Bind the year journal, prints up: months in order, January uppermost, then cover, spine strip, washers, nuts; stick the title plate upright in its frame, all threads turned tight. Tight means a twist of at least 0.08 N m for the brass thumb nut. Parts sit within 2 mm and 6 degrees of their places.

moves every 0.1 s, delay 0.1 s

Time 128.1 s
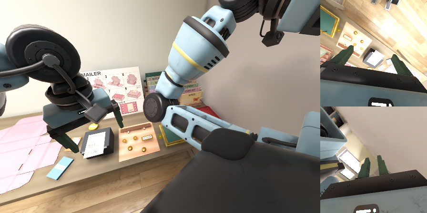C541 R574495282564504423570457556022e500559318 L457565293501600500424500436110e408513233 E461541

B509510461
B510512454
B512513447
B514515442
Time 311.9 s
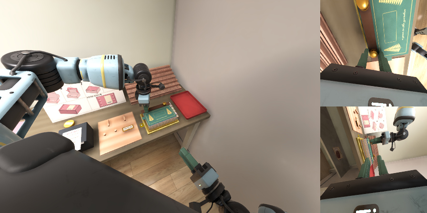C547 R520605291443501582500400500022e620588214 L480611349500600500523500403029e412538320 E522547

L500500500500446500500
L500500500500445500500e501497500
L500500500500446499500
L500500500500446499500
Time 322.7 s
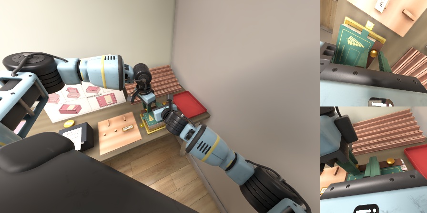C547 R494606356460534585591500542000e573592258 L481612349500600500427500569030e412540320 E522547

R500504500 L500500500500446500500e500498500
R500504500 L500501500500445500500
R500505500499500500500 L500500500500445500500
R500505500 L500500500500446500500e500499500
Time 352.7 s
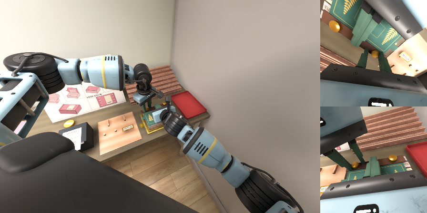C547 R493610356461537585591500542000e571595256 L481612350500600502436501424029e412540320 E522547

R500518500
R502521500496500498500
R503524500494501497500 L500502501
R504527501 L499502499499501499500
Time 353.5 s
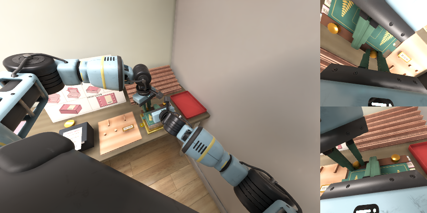C547 R492611357459536584590500544000e570595258 L481612350501600501434501425021e411540321 E522547

R506533500
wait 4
L500503502
L499506502499500501500
L498510502499500502500
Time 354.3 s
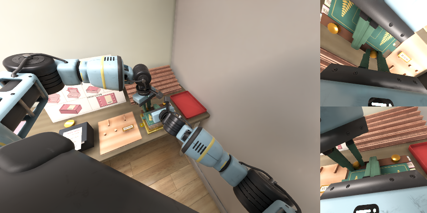C547 R491611357459536584590500544000e569595258 L481612350501600501434501425021e411541321 E522547

L497514502
L495519502499500502500
L494522503499501502500e503504501
L494522503499507502500
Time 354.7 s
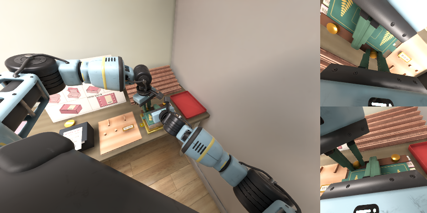C547 R491611357459536584590500544000e569595258 L481613351500600501434501425021e412541322 E522547

L494522502498515502500
L495522502497519503500
L495522502497519503500
L496522501498519503500
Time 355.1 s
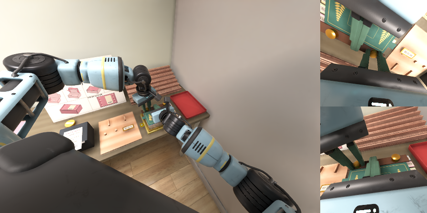C547 R491611357459536584590500544000e569595258 L480613351501600502422502437021e411540322 E522547

L496522501498519503500
L496522500497520503500
L496522501498520502500
L496522501498520502500
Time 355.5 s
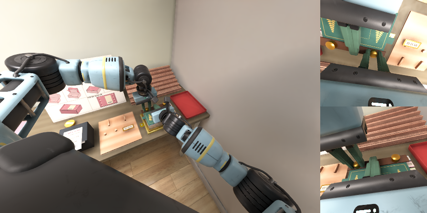C547 R491611357459536584590500544000e569595258 L480613351500600501407500463020e412541322 E522547

L495522502499521502500
L495522502499521502500
L495522502499520502500
L495522503499514502500
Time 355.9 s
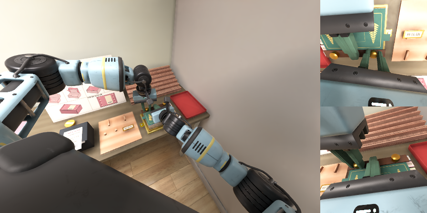C547 R491611357459536584590500544000e569595259 L480613351500600501401500486021e411541322 E522547

hold
hold
L498510503499502501500e503498501
L500501502499502500510e500496500
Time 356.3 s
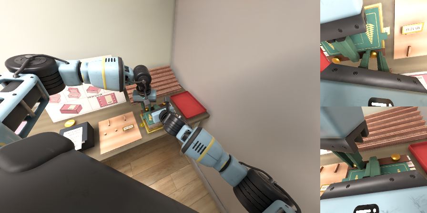C547 R491611357459536584590500544000e569595259 L480613351500600501400500497021e411541322 E522547

L501499502499501500508e500497500
Re501498501 L501499502
hold
L500501503500497500500
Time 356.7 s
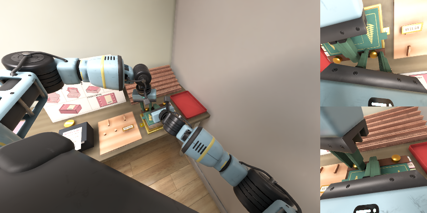C547 R491610357459536584590500544000e570595258 L480612350500600500400500497029e412539321 E522547

L500502503500477500500
L500502503500456500500
L500503502499447500500
L500503502499449500500e500500500
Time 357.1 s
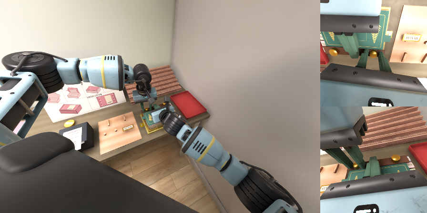C547 R491610357459536584590500544000e570594258 L480612350500600501406500465029e412540321 E522547

L500502503500467500500
L501502503500488500500
hold
L500502502500500500471
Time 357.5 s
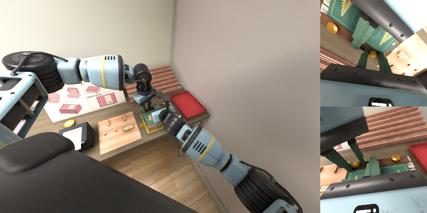C547 R491610357459536584590500544000e570594258 L481612350500600500435500424029e412539321 E522547

hold
hold
hold
L499503502
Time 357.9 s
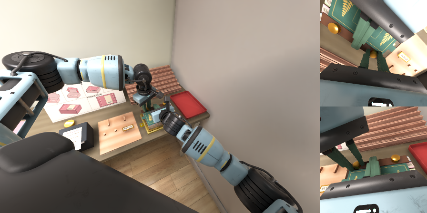C547 R491610357459536584590500544000e570594258 L481612350500600501435501424021e412539321 E522547

L499504502
L499507502
L498511502
L496515502499501501500
L495520503
L494523503498501502500
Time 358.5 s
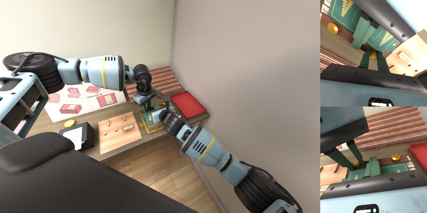C547 R491610357459536584590500544000e570594259 L481612351500600501434501425022e412540321 E522547

L494523503499507502500
L494523502498515502500
L494522502498519503500
L495522502497520503500e504504501
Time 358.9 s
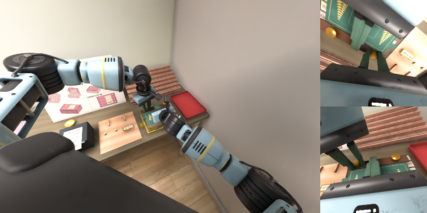C547 R491611357459536584590500544000e570595259 L480613351501600503425502434021e411541322 E522547

L495522501497519503500
L496522501497519503500
L496522501497520503500
L496522501499520502500
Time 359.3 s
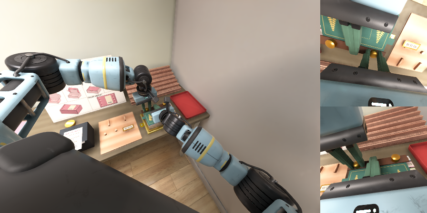C547 R491611357459536584590500544000e569595259 L480613351500600501410500457021e412540322 E522547

L495522502499520502500
L495522502499521502500
L495522502499522502500
L495522502499520502500
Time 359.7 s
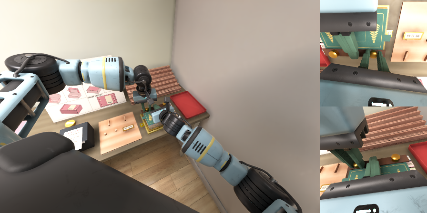C547 R491611357459536584590500544000e570595259 L480613351500600501402500482021e412541322 E522547

L495522503499514502500
hold
hold
L498510503499502501500
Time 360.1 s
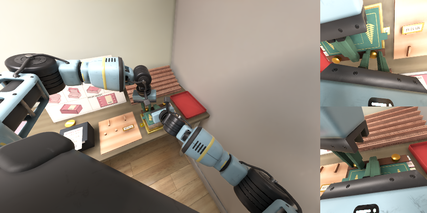C547 R491611357459536584590500544000e570595259 L480613351500600501400500496021e412541322 E522547

R506534503 L500501502499502500510
L501499502499502500508
R507535500491502496500 L501499502499497500500
L501501502500477500500e503496501
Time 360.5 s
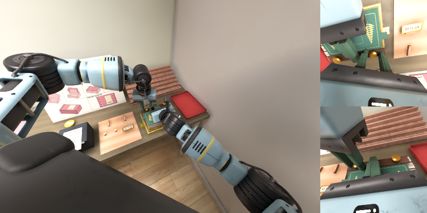C547 R491611357459536584590500544000e570595258 L480612350500600500400500497029e411540321 E522547

L501502503500456500500
L500502503499447500500
L500502503499449500500
L500503502500467500500
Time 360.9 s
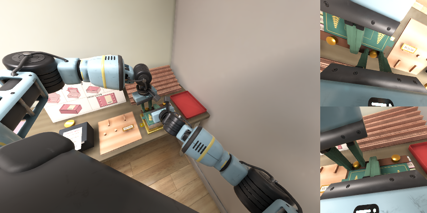C547 R491611357459536584590500544000e570594258 L480612350500600500421500438029e412539321 E522547

hold
hold
L500502503499500500471
hold
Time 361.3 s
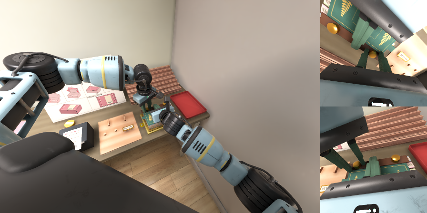C547 R491611357459536584590500544000e570594258 L481612350500600501435500424029e412540321 E522547

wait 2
L499503502
L499505502
L499507502e500499500
L498511502e500501500
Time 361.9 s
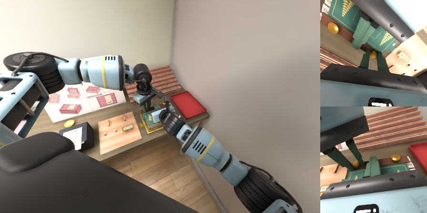C547 R491611357459536584590500544000e570594258 L481612350500600500435500424021e412540321 E522547

L497516502e500504500
L495521502499501502500
L494524502
L494523502499506502500
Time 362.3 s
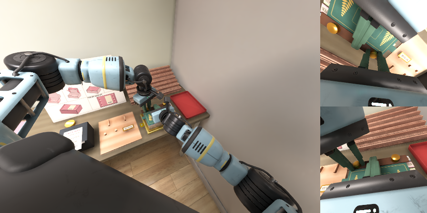C547 R491611357459536584590500544000e570595259 L481613351500600501435501424021e412540322 E522547

L494523502498511502500
L494523502497514503500
L495523502497515503500
L495523502497515503500
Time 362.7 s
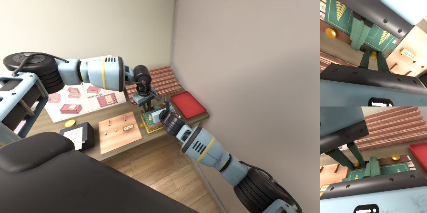C547 R491611357459536584590500544000e570595259 L480613351500600503424502435021e412540322 E522547

L496523501497515503500
L496523501497515503500
L496523500497515502500
L496523501498515501500
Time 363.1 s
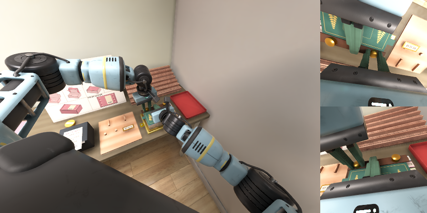C547 R491611357459536584590500544000e569595259 L480613351499600501412500452021e412540322 E522547

L496523501498516502500
L495522502499516502500
L495522502499516502500
L495522502499516502500
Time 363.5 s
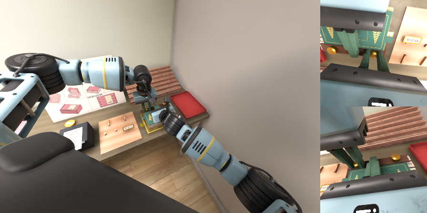C547 R491611357459536584590500544000e569595259 L480613351500600501404500470021e412541322 E522547

L495522502499517502500
L495522503499517502500e503504501
L495522503499516502500
L496522504499511502500
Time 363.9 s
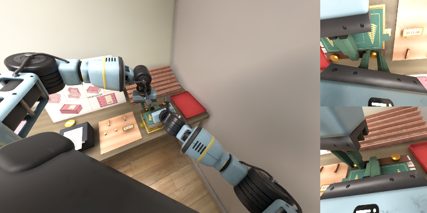C547 R491611357459536584590500544000e570595259 L480613351500600501400500490021e412540322 E522547

hold
L496522503
hold
L496520503
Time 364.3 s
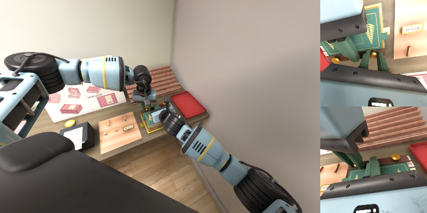C547 R491611357459536584590500544000e570595259 L480613351500600501400500496021e412540322 E522547

L498511503499502501500
L500501502499502500510
R507529502493502496500 L501498502499502500509
R507521500495502497500 L501496502
R506509499498501499500 L501492502
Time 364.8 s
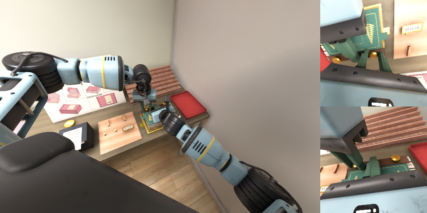C547 R492611357459536584590500543000e570595258 L480612350500600500400500497030e412539321 E522547

R506498500500501501500 L501486503
R507498503 L505477504
R508503504498500499500 L512471506
R507513503496500497500 L528480512
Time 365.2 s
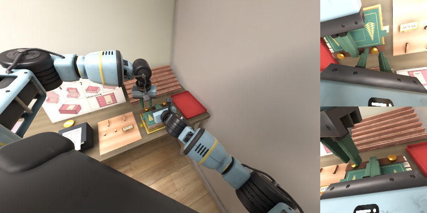C547 R494609356460534585591501542000e571596255 L481605350500600500400500498030e412537320 E522547

R503519501495500497500 L542496518
R502524500494500498500 L549504522e554503508
R503528500494501498500 L546508522e555504505
R504531500493501497500 L530520515
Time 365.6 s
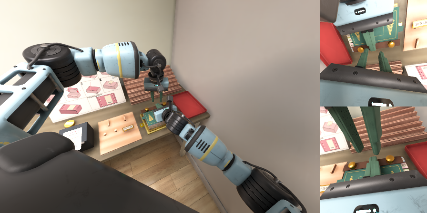C547 R495611358459537584590500544000e571594258 L500600359500600500400500498030e435536324 E522547

R504534500492501496500 L513533508
L503531505
R505534499 L501520503
L500510503
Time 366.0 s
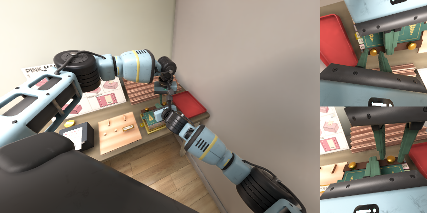C547 R494611358459537584590500544000e571594258 L506610361500600500400500498030e440541325 E522547

hold
hold
L500503502
L500503502500496500500
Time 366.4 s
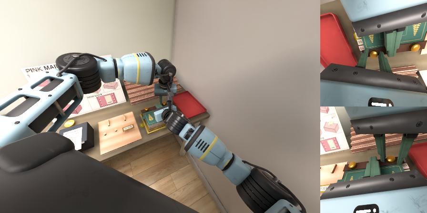C547 R494611358459536584590500544000e571594258 L505612362500600500400500498030e440542325 E522547

L500503502500478500500
L500502503499458500500
L500502503499448500500
L500502502500446500500e501496500
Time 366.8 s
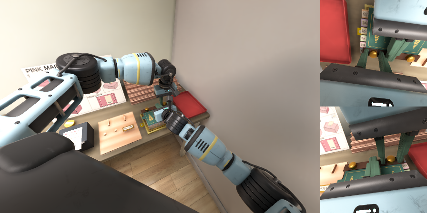C547 R494611358459536584590500544000e571594258 L505612362500600500410500457030e440542325 E522547

L500503502500446500500
L501502503500447499500
L501502503500447499500
L500502503499447500500e502497500
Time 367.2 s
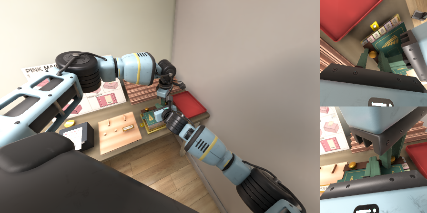C547 R494611358459536584590500544000e571594258 L506612362500600501468501405030e440541325 E522547

L500502502499446500500
L500502502500446500500
L500502503500447500500
L500503503500447500500e500495499
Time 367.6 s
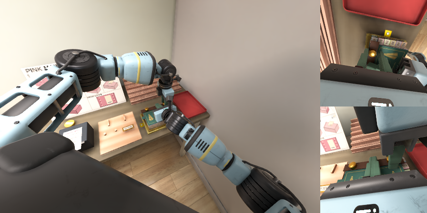C547 R494611358459536584590500544000e571594258 L505612361500600500547500412030e440540325 E522547

L500503502500446500500
L500502502500446500500
L501502503500446499500
L500503503499446499500
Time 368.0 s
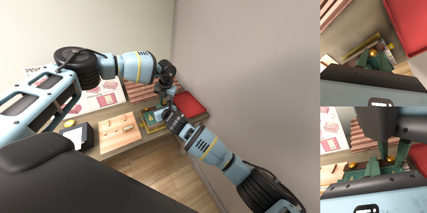C547 R494610358459536584590500544000e571594258 L505612361500600501596500472030e441538325 E522547

L500503502499447500500e502494499
L500502502500447500500
L501502502500446500500
L500503503499446500500
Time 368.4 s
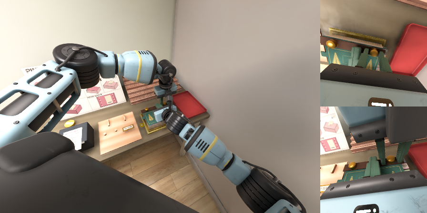C547 R494611358459536584590500544000e571594258 L506612361500600501587499550030e441536325 E522547

L500502503499447500500
L500502503500447500500
L500502502500446500500e501494499
L500503502499453500470
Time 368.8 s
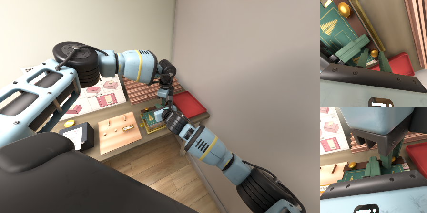C547 R494611358459536584590500544000e571594258 L506612362500600501524499597030e442535324 E522547

L500502503499491500500
L500503502499531500500
L500502500499550500500
L500502500499554500500
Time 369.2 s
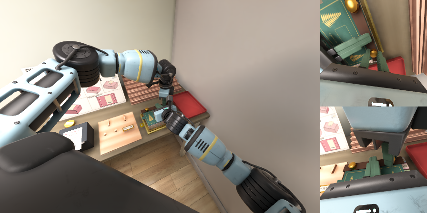C547 R494611358459536584590500544000e571594258 L505612362500600501526499597020e442535324 E522547

L500502500499555501500
L500502500499555501500e500501500
L501502500499555500500
L501502501499555500500
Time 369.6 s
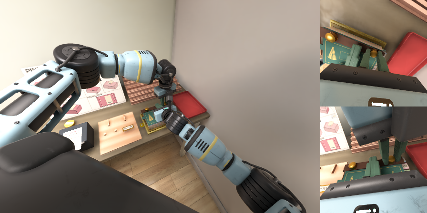C547 R494610358459536584590500544000e571594258 L505612362500600501587500549020e442536324 E522547

L501502501499555500500
L501502501499555500500
L501502501499555500500
L501502501500555500500
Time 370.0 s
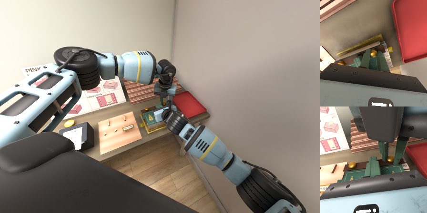C547 R494610358459536584590500544000e571594258 L505612362500600500593500462020e441539325 E522547

L501502501500555500500
L502502501499555500500e501500500
Re499498502 L502502501499556501500
L502502501499556500500
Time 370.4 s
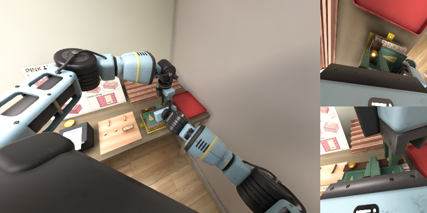C547 R494610358459536584590500544000e571594258 L505612362500600500547500412020e440539325 E522547

L502502501499556500500
L502502500499556500500
L502502500499556500500
L502502500499552500500
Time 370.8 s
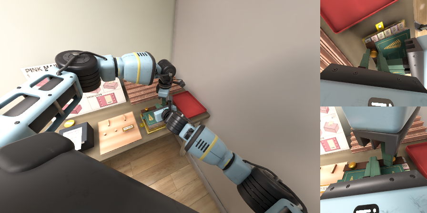C547 R494611358459536584590500544000e572593258 L505612362500600501469501405022e440540325 E522547

L501502500499534500500
L500502501
hold
hold
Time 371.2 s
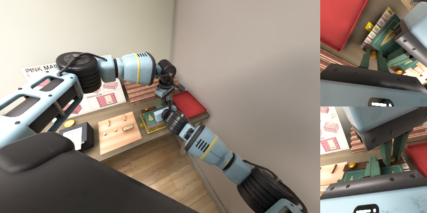C547 R494611358459536584590500544000e572593258 L506612362500600500435500424020e440541325 E522547

L499504502
L499506502
L498510502500501501500
L497515502
L495520502499501502500
L494525502498502502500
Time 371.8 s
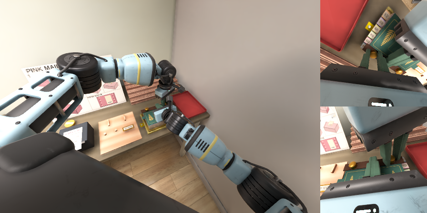C547 R494611358459536584590500544000e572593259 L506612362500600502435501424021e440542325 E522547

L494525502498508502500
L494525502498515503500
L494525502497519503500
L494525502497520503500
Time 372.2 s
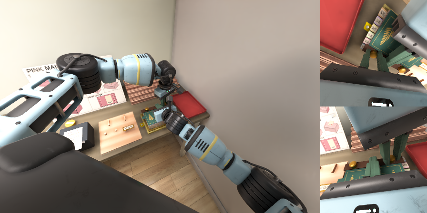C547 R494611359459536584590500544000e572594259 L506613363501600503425502434020e440542326 E522547

L495525501497521503500
L495525501497521503500
L496525500497520503500
R506534502 L496525500497521504500
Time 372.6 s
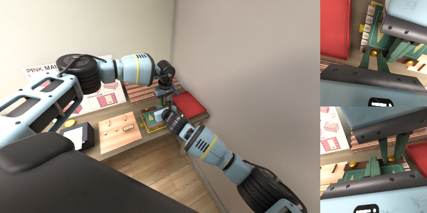C547 R494611358459536584590500544000e572594259 L505613363501600502410502457021e440543326 E522547

L496525499497521504500e504507499
L496525499497521503500
L496525498497521503500
L496525497497519503500
